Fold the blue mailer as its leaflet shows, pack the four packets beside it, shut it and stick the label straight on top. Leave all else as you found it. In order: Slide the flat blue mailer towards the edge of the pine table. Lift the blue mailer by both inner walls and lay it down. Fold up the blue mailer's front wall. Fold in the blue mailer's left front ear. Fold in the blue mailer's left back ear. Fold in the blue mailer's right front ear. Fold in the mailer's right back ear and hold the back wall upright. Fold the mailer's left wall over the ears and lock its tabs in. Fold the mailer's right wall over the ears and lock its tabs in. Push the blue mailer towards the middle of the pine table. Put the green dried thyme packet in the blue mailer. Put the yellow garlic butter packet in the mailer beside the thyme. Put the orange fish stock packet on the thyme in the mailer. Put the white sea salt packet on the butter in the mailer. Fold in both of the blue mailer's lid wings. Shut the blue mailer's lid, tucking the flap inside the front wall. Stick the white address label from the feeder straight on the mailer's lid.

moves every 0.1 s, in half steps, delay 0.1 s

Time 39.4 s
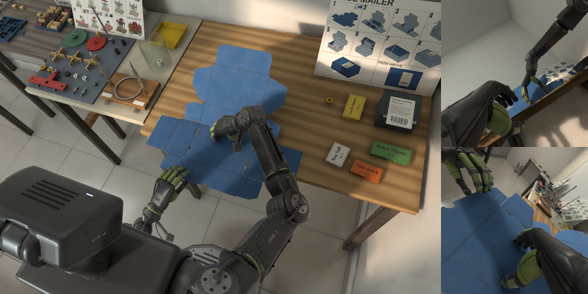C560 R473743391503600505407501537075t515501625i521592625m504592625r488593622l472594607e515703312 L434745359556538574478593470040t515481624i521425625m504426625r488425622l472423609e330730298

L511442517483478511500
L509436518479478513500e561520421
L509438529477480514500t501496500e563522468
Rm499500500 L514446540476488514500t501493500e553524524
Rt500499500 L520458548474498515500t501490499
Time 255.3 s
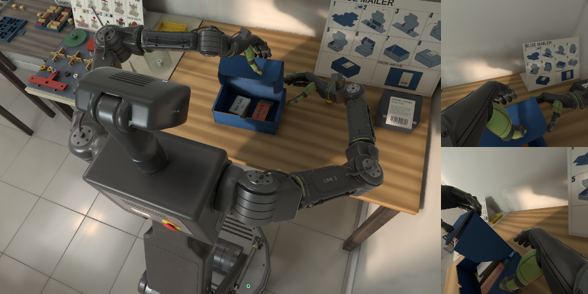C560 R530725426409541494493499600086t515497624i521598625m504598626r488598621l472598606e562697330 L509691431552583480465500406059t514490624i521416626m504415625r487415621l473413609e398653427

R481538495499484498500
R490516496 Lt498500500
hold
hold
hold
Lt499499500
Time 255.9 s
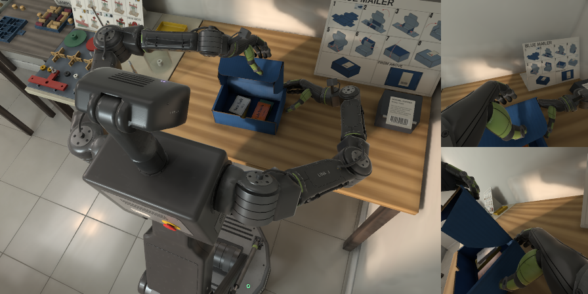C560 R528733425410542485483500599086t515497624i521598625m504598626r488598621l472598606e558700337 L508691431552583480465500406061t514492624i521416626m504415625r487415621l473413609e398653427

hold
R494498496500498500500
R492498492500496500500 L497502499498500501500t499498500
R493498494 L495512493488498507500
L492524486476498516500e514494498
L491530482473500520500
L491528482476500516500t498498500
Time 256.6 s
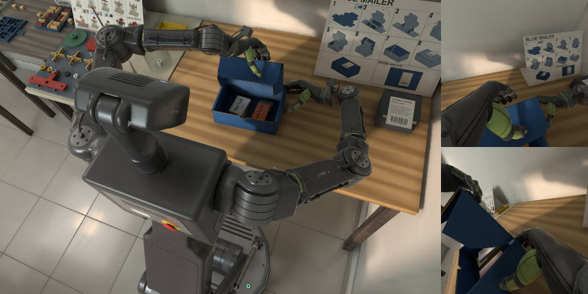C560 R527733424411542483481500598086t515497624i521598625m504598626r488598621l472598606e558700337 L508694430547584473466489406061t516492625i521416626m504415625r487415621l473413609e399653427

L490526476492500508500
L486524471511500500500t497497500
L484522467526500494500
L485520465531500491500
L485524465532500489500r500501500
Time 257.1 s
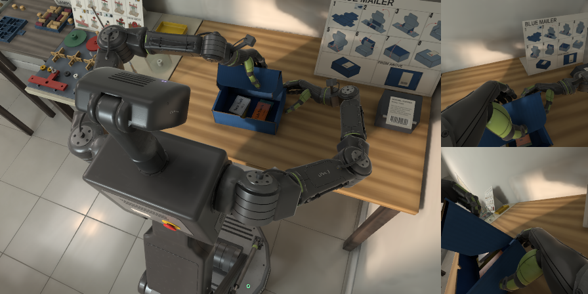C560 R527733424411542483481500598086t515497624i521598625m504598626r488598621l472598606e558700337 L505700423543586472467486407060t516491625i521416626m504415625r488414621l473413609e400654427

L486526467534500488500e505520502
L487528469534500488500m500501500r500502501e509522501
Re501502502 L488528470533500486500t497497499e515528500
L488532470534500488500
L489524474531502487500
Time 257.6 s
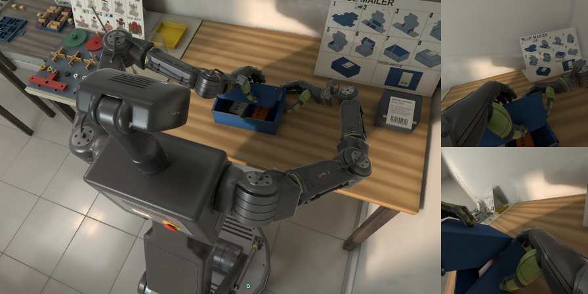C560 R527734424411542483481500598086t515497624i521598625m504598626r488598621l472598606e558700337 L502708416552586499468518407060t515491624i521416626m504415625r488414622l473413609e402659427

L492520482520502492500r500503500
Lt497497500r500504500
hold
Lr500504499
L497500497502500499500r500504499
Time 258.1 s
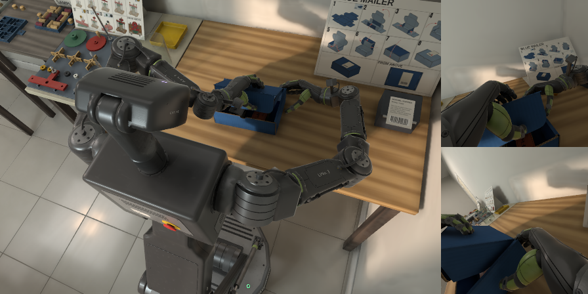C560 R527733424411542483481500598086t515497624i521598625m504598626r488598621l472598606e558699337 L502711413557582512469534411060t515491624i521416626m504415625r487414622l473413609e404664427

L497508493509500496500r500505499
L495518487515498494500
L494522485516498496500e524520495
L495522487513498499500t499496501m499501500
L495522487508496503500
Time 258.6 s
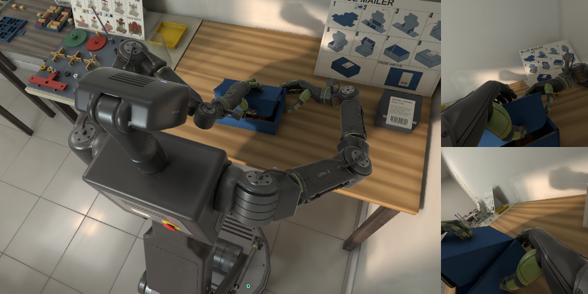C560 R527733424411542483481500598086t515497624i521598625m504598626r488598621l472598606e558699337 L501715411558579520471544415061t513492624i521416626m504415625r487414621l473413609e407668426

L495522487499496509500r500505500
L494512492485496517500t501497500r500503500l500503500
L494504496471494523500t502492500i500503500m500502500r500502500l500506500
L494496500461496527500e491466504
L492492501458496530500t501495500r500501500
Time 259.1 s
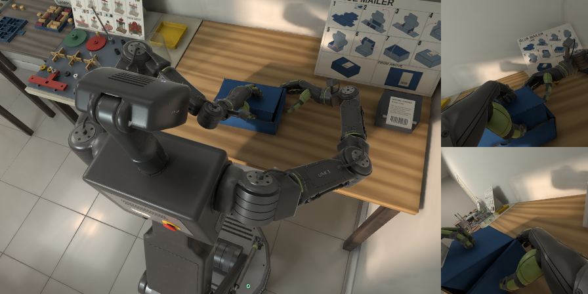C560 R527733424411542483481500598086t515497624i521598625m504598626r488598621l472598606e558699337 L500719409546588512469528409056t514488625i521418626m504416626r488414621l473418609e411668425

L496496502460496534500t501495499i500504499m500505499l500503500
L500506500463498537500t501493499i500505499m500506499r500501500l500503500
L503514501464500534500i500505499l500504500
L502516504467502525500t500501500i500497500m500499500l500492500
L498510501479502513500t499510501i500492501m500495501l500494500
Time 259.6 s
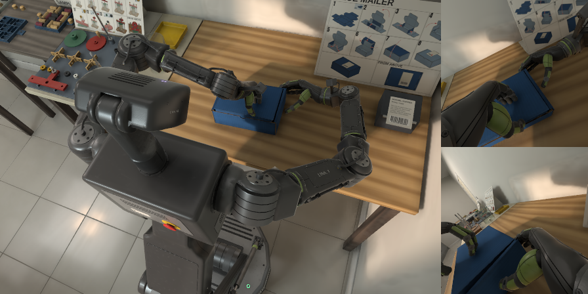C560 R527733424411542483481500598086t515497624i521598625m504598626r488598621l472598606e558699337 L499720409517596479468486406042t516480624i521424625m504421625r488415621l473422609e412661425

hold
Lt500507500r499500501l500497500
Lm500498500r499500501l500497500
Lm500498500
Re491514504 L498500501
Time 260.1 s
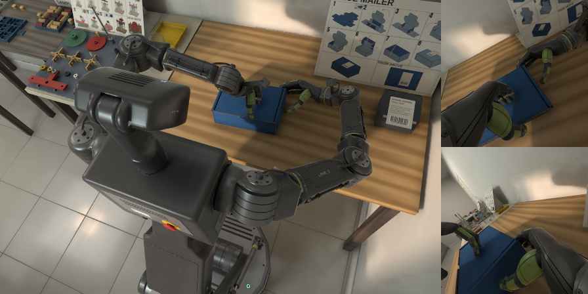C560 R527733424411542483481500598086t515497624i521598625m504598626r488598621l472598606e558699337 L499721409513596474468479408059t515490624i521416626m504416625r487415622l473413609e413662425

R496496500e484524502
Re480528504
Re478528505 Lr500499500
Re479528507 Lm500501500
Re477526507 Le502494499
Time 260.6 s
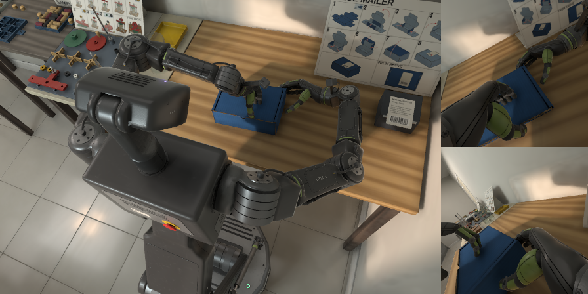C560 R527733424411542483481500598086t515497624i521598625m504598626r488598621l472598606e554705337 L499721409513596474468479408060t515490624i521416626m504415625r487416622l473413609e413662425

Re476524510
Re472522511 Lr500498499
hold
hold
Lm500499500r500500501
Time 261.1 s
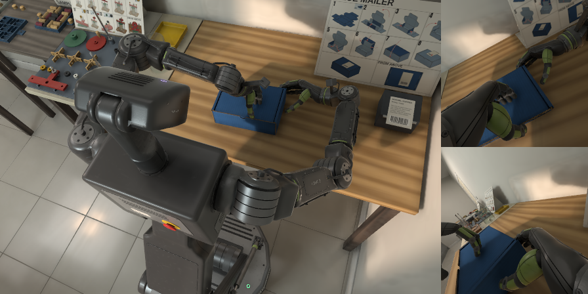C560 R527733424411542483481500598086t515497624i521598625m504598626r488598621l472598606e549711338 L499721409513596474468479408059t515490624i521416626m504416625r487414621l473413609e413661425

Lr500501501
hold
Rt500503500i500496500m500498499r500496500l500498501 Lt500497500i500502500m500502500r500503500l500502500
R507494501t500513500i500487500m500489499r500487500l500490504 L497482499t500488500i500511500m500512500r500512500l500511500
R520490502i500487500m500488500r500487500l500490503 L497458499i500511500r500512500l500511500
R527488502t500512500i500502500m500488500r500487500l501489502 L483456511504518498500t500489500i500512500m500512500r500512500l500510499
R528490499t500511500m500488500r500487500l500488500 L463474526509542496500t500496499i500503499m500501499r500506500l500505500
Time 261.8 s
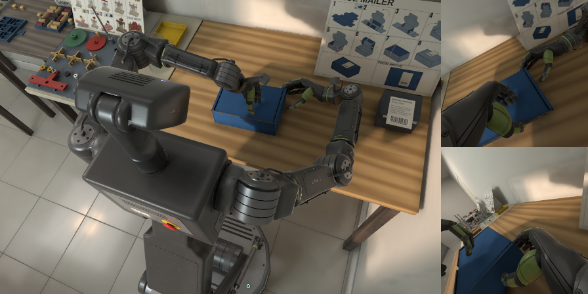C560 R530732425411542483481500598064t516508624i521587625m504587625r488586621l472588609e549710340 L499716409513596474466479408039t515480624i521425626m504426625r487425622l473423610e413659425

R538488487508510488500t499511500m500488500r500488500l500488500 L452486535511556495500t500501500i500503500m500501500r500502500l500501500
R550484469518526471500t500510500m500489500r500495500l500495500 L450488536511558495500t500496499i500504499m500502500r500501500l500502500
R560482451525534461500t500502500i500494501m500501500r500504500l500503500 L453488532511556495500t501483496i499511498m500507499
R563482444528536458500t501512497i500485500m500499499r500504500l500503500 L452486531511558495500t500496500i500503500m500501500e421498498
R564482441528538458500t500502500i500489500m500498500r500496500l500495500 L450488536511560495500t501486497i500507499m500504499e424498495
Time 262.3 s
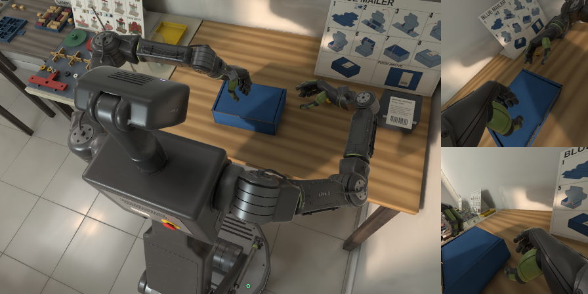C560 R544729419421561507499488599049t515520624i521592626m504575625r488577621l473580609e556710324 L487713419504598480425490435020t516469622i521435624m504432625r487430622l473428609e392658427

R564482439528538458500i500490499r500495500l500495500e513490374 L447488539513562495500t499508502i500495501m500498501
R567482438529538455500i500488500r500495500l500495500 L448488541513562495500
R568486435529538455500t500508499i500494500r500499500l500499500 L447490539512562497500i500494501m500498501
R571484432528536458500t502523494i500490499m500495499r500499500l500499500 L448488537512562497500
R576484427528536458500t500501500i500499500m500499500 L448488537513562495500
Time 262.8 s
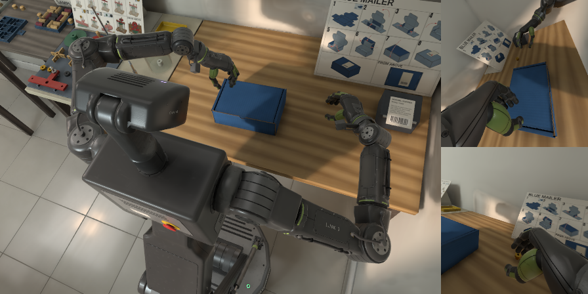C560 R564726403461579548522457588032t515526624i521575625m504572625r488573621l473574609e559706289 L473710429499599490401497486029t515475624i521431625m504431625r487430622l473428609e375660425

R581486428526536459500t499491501i500497500 L450490536513560495500
R583490429525534461500 L453490532511556495500
R585496428522532465500 L464492523507542497500
R587502427519530468500m500501500
R579508435517526473500 L494498502503504501500
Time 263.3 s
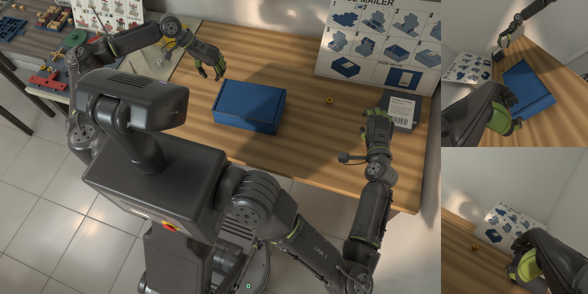C560 R588722385508570571526429566033t515523624i521571625m504571625r488572621l473574609e546711269 L462707438501600499405501532029t515475624i521431625m504430625r487430622l473428609e369665424

R564512450513518479500
R553512461511514485500
R543510469508512488500
R529508477505508491500
R512502488
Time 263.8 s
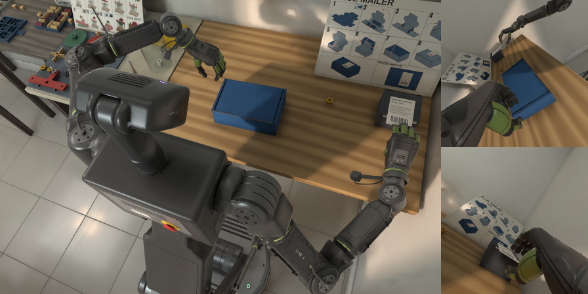C560 R605725374530558576522419554034t514522624i521571625m504571625r488572621l473574609e530727276 L462708438500600500405500532029t515475624i521431625m504430625r487430622l473428609e370665424

L499498498
hold
hold
R508504518
R517510536
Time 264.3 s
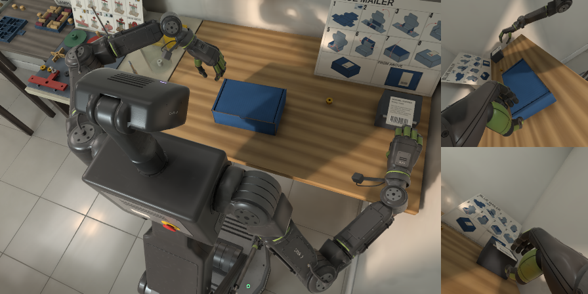C560 R607725373531558576522418553034t514522624i521571625m504571625r488572621l473574609e529728277 L462708438500600500405500532029t515475624i521431625m504430625r487430622l473428609e370665424

R522512543500502500500
R520508537e521500535
R513502531e518498527
R507498523e515498520
R503498512e507498512
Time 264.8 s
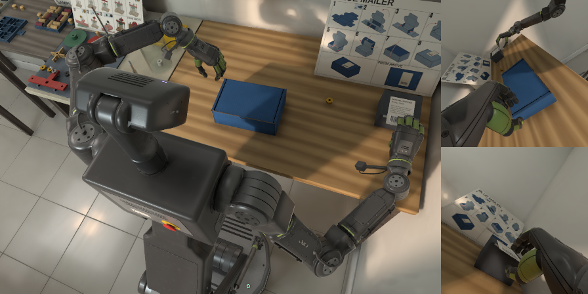C560 R612728383531558575522418553034t514522624i521571625m504571625r488572621l473574609e535729286 L462708438500600500405500532029t515475624i521431625m504430625r487430622l473428609e370665424

Re502500506
R497496499
hold
Rt501504500i500496500m500495500r500496500l500495500
hold
Ri500496500r500496500l500495500
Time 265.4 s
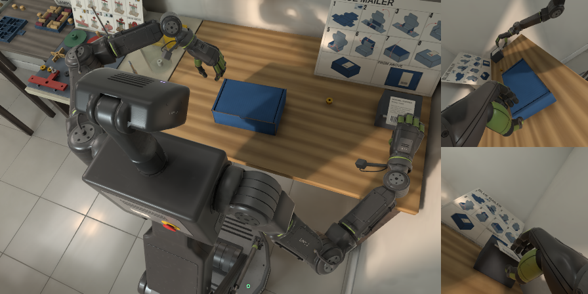C560 R612728385531558575523418553033t515523624i521571625m504571625r488572621l473573609e535728288 L462708438500600500405500532029t515475624i521431625m504430625r487430622l473428609e370665424

Rt500503500i500496500m500495500r500496500l500495500
Ri500496500m500495500r500496500l500495500
Rt500503500i500496500m500495500r500496500l500495500
Rt500503500i500496500m500495500r500496500l500495500
Rt500503500i500496500m500495500r500496500l500495500
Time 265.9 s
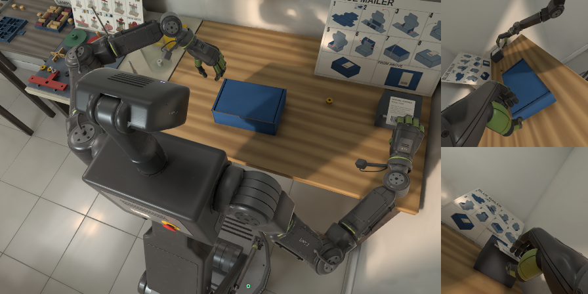C560 R612728385532558575523418553019t515528624i521563625m504562625r488564621l473564609e535728288 L462708438500600500405500532029t515475624i521431625m504430625r487430622l473428609e370665424

Rt500503500i500496500m500495500r500496500l500495500
Rt500503500i500496500m500495500r500496500l500495500
Rt500504500i500496500m500495500r500496500l500495500
Rt500504500i500495500m500499500r500496500l500495500
Rt500504500i500495500m500500499r500496500l500496500
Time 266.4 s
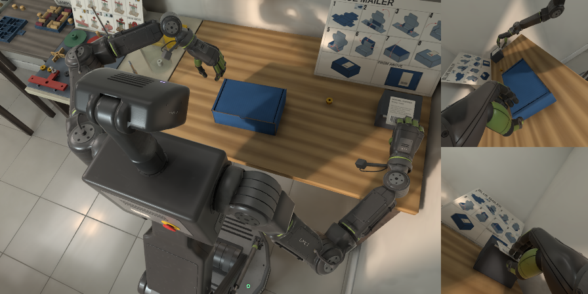C560 R612728385532558575522418553009t515533624i521557625m504556626r488558621l473556609e535728288 L462708438500600500405500532029t515475624i521431625m504430625r487430622l473428609e370665424

Rt500504500i500495500r500496500
Rt500504501i501500500r500496500
Rt499504500r500496500
Rt499505500i500500499
Rt500502499i500498499r500499500l500498500
Rt500507498i499495499m500499500
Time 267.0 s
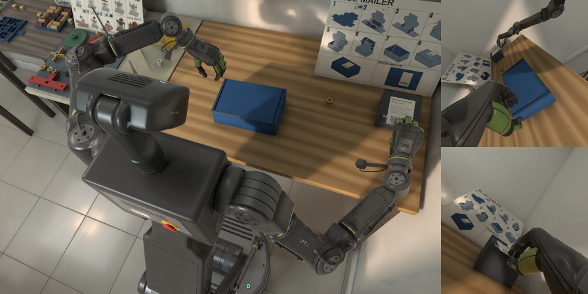C560 R612728384532558575522418553003t515538625i521555625m504556625r488553622l473553609e535728288 L462708438500600500405500532029t515475624i521431625m504430625r487430622l473428609e370665424

Rt501508497i500495499l500499500
hold
Rm500499499
Ri499495498
Rr500498499
Rt501508497
Rt501509497i500494498m500498500
Rt501510497
Rt501512497i500493498
Rt501513495
Rt501514495i499492497m501497499l500499500
hold
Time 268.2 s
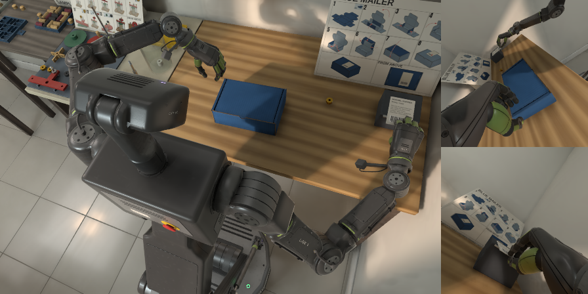C560 R612728384532558575522418553000t515540624i522554626m504555625r487552622l473552609e535728288 L462708438500600500405500532029t515475624i521431625m504430625r487430622l473428609e370665424

hold
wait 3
R498492496
R495484493
R492474486i499491496m500496498
R490468476
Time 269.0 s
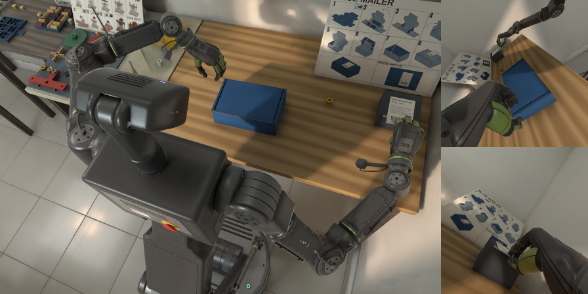C560 R612726384532558575522418553000t515541624i521554626m505555625r487552622l473551609e536728287 L462708438500600500405500532029t515475624i521431625m504430625r487430622l473428609e370665424

R488460470
R487460475504500498500
R489454479509500496500
R491450482515500494500e487508499
R491442482520500492500e479518513
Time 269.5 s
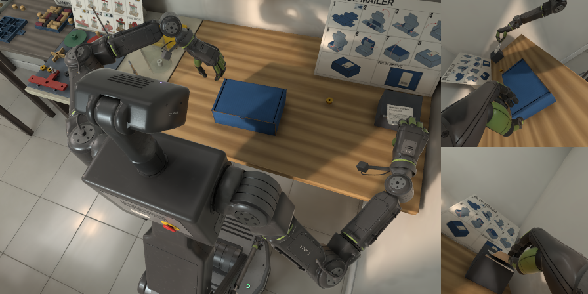C560 R610717378532555577522417551000t514542624i521552625m505554624r488551621l473551609e535726280 L462707438500600500405500532029t515475624i521431625m504430625r487430622l473428609e370665424

R491438482526500489500e473526529
R491438482528500489500
R491442484525500487500
R494462490517500493500
Rt503511496
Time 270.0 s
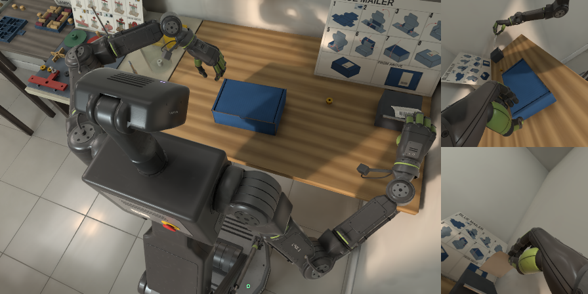C560 R608701374537534587513406531000t514542624i521552625m505554624r488551621l473551609e529731286 L462708438500600500405500532029t515475624i521431625m504430625r487430622l473428609e370665424

hold
R499498498
hold
hold
hold
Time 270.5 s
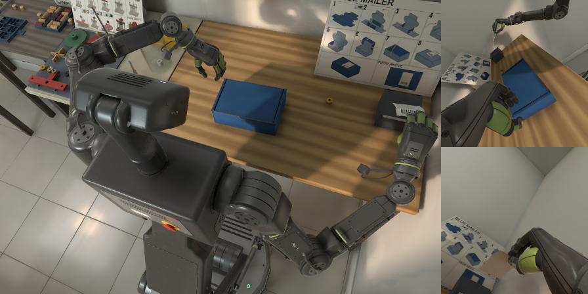C560 R608699373537531588512405528000t515542624i521552625m505554624r488551621l473551609e528732287 L462708438500600500405500532029t515475624i521431625m504430625r487430622l473428609e370665424

hold
hold
R497496499e506496493
Re510490483
Re512486476
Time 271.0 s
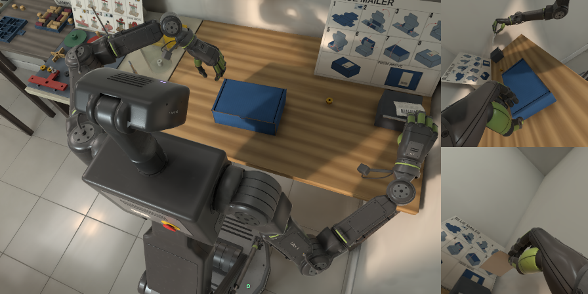C560 R608699373537531588512405528000t515542624i521552625m505554624r488551621l473551609e529732287 L462708438500600500405500532029t515475624i521431625m504430625r487430622l473428609e370665424

R482498503
R446500516
R416500528500498500500
R405498533
R405498531e465506478
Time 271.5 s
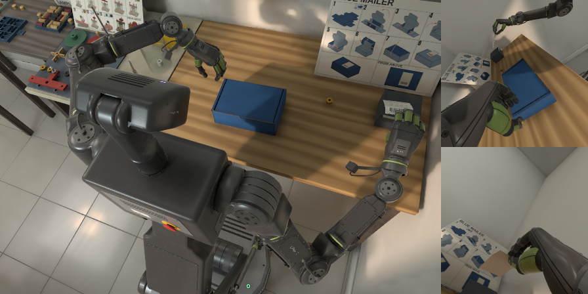C560 R598700377536531588512405529000t515542624i521552625m505554624r488551621l473551609e525732281 L462708438500600500405500532029t515475624i521431625m504430625r487430622l473428609e370665424

R406500530e469502476
R408500529502498499500e477498475
R411500530e487494475
R409502531e503486471
R409500531499498498500e526474468
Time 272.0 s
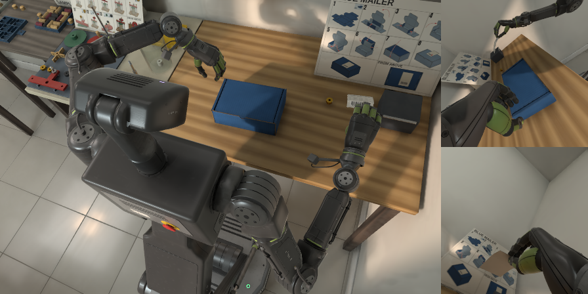C560 R573700386536531588512405528000t515542624i521552625m505554624r488551621l473551609e517732274 L462708438500600500405500532029t515475624i521431625m504430625r487430622l473428609e370665424

R406500530e539472475
R406498530500496500500e536482494
R411502530e522498511
R409500531e506510526
R406502530
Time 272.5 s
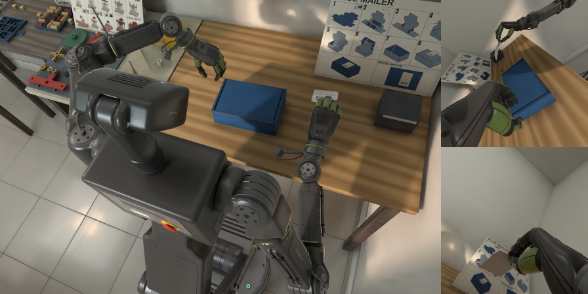C560 R551701394534531589511405529000t515542624i521552625m505554624r488551621l473551609e525727271 L462708438500600500405500532029t515475624i521431625m504430625r487430622l473428609e370665424

R406500530
R409500531500498500500t504511496m500496498
R409500531e454534547
R408500529e443534545
R408500529500496500500e440528544
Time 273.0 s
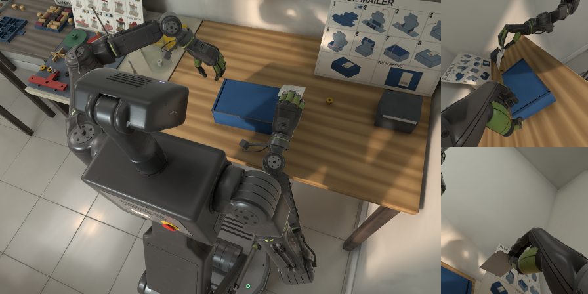C560 R523702403534531589511405529000t515542624i521552625m504554624r488551621l473551609e517735282 L462708438500600500405500532029t515475624i521431625m504430625r487430622l473428609e370665424

R415500529
R424500525
R433502521e479510537
R439508519e508506540
R453518513e519502531
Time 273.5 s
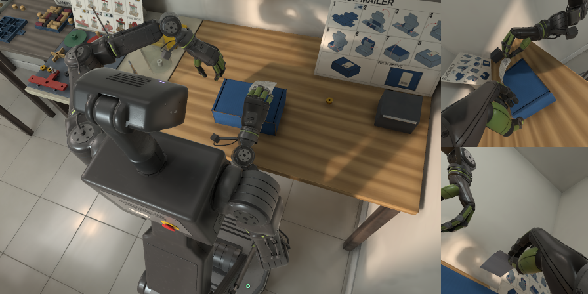C560 R501703411533531589511405529000t515542624i521552625m504554624r488551621l473551609e504740293 L462708438500600500405500532029t515475624i521431625m504430625r487430622l473428609e370665424

R477532503
R494538496502498499500e503498486
R499536492e496498480
R498532490
R497528488
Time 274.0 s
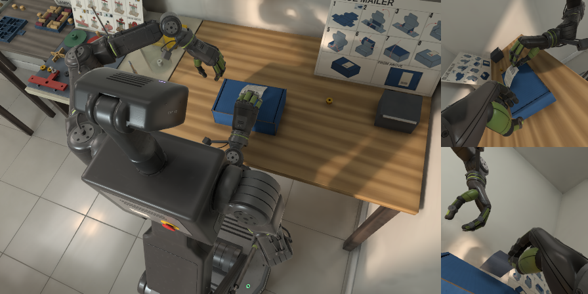C560 R495711413533531589510405529000t515542624i521552625m504554624r488551621l473551609e506740294 L462708438500600500405500532029t515475624i521431625m504430625r487430622l473428609e370665424

R498524490
hold
hold
hold
hold
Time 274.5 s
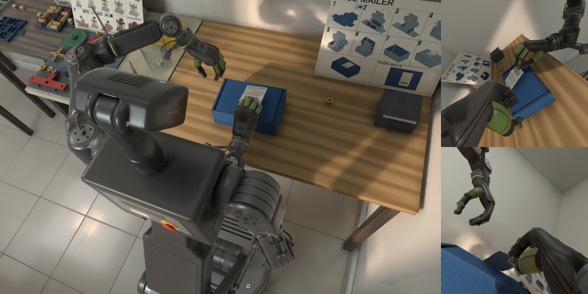C560 R494716411533531589510405529000t515542624i521552625m504554624r488551621l473551609e507740292 L462708438500600500405500532029t515475624i521431625m504430625r487430622l473428609e370665424

hold
R503500497
hold
hold
hold
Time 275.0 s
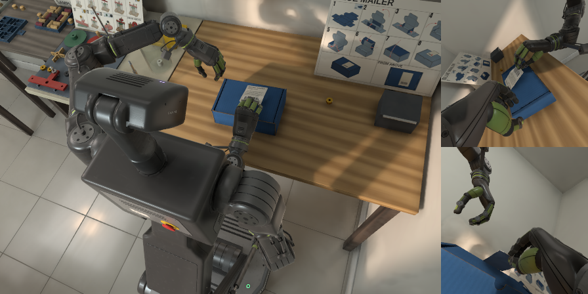C560 R494716411533531589510405529000t515542624i521552625m504554624r488551621l473551609e507740292 L462708438500600500405500532029t515475624i521431625m504430625r487430622l473428609e370665424

R500478500
R499460503500502500500
R493472499500508500500e476506514
R484498492500512500500e481504512
R486520488500510500500e502500506
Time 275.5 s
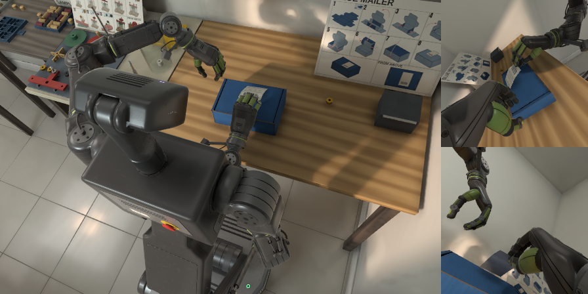C560 R493711411536531588512405529000t515542624i521552625m504554624r488551621l473551609e504741293 L462708438500600500405500532029t515475624i521431625m504430625r487430622l473428609e370665424

R493528488e517498499
R499520492
R502506495
Rt503510496i499492497
hold
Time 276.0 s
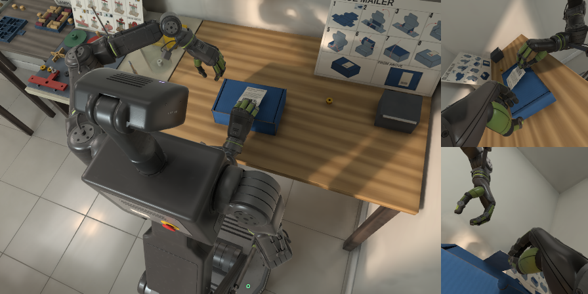C560 R492716410539531587512405528000t515542624i521552625m504554624r488551621l473551609e505741293 L462708438500600500405500532029t515475624i521431625m504430625r487430622l473428609e370665424

R499500498 L505500496
R500506494 L531506487500502500500
R498512490 L560514477e551498514
R500516489 L575516471
R500516489 L577516471
